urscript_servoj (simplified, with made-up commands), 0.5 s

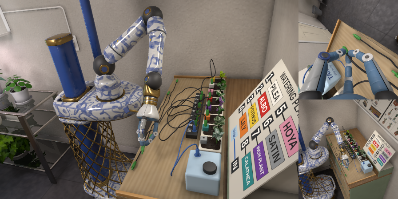R joints -28 50 -64 132 21 5 -126, 354 -316 101, -3 -69 -72, 3 72 -69, 3, tips 0 -15 147, 6 4 146, -5 4 146. Torso joints 582. Base. Camera 622 -910 661, -31 81 -50, 95 29 -11
servoj([-0.4940, 0.8785, -1.1088, 2.3105, 0.3654, 0.0886, -2.1988])
rq_move(249)
set_thumb([0.000, -0.015, 0.147])
set_index([0.006, 0.004, 0.146])
set_middle([-0.005, 0.004, 0.146])
set_torso([0.582])
set_base([0.000, 0.000, 0.0000])

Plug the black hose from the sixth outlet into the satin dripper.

servoj([-0.3491, 0.6409, -1.0819, 2.2323, 0.3485, 0.3110, -2.3988])
rq_move(247)
set_thumb([0.000, 0.001, 0.138])
set_index([-0.012, -0.007, 0.133])
set_middle([0.013, -0.007, 0.133])
